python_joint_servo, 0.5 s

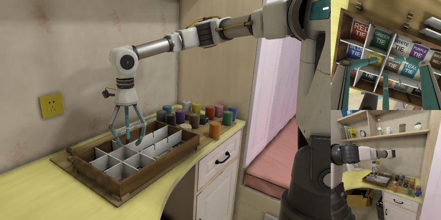R joints 81 47 -94 88 -97 77 -14, 546 -206 92, 0 0 -100, -56 -83 0, 55, tips 0 -33 200, 30 17 200, -30 17 200. Torso joints 391. Base. Camera 199 515 494, 26 -91 -34, -96 -28 0
arm.servo_j([1.405, 0.815, -1.647, 1.528, -1.696, 1.352, -0.248])
arm.gripper.move(0.055)
arm.move_thumb(0.000, -0.033, 0.200)
arm.move_index(0.030, 0.017, 0.200)
arm.move_middle(-0.030, 0.017, 0.200)
torso.move(0.391)
base.move(0.000, 0.000, 0.000)

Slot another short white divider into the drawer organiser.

arm.servo_j([1.407, 0.896, -1.652, 1.418, -1.652, 1.329, -0.019])
arm.gripper.move(0.023)
arm.move_thumb(0.000, -0.016, 0.199)
arm.move_index(0.012, 0.006, 0.198)
arm.move_middle(-0.012, 0.007, 0.198)
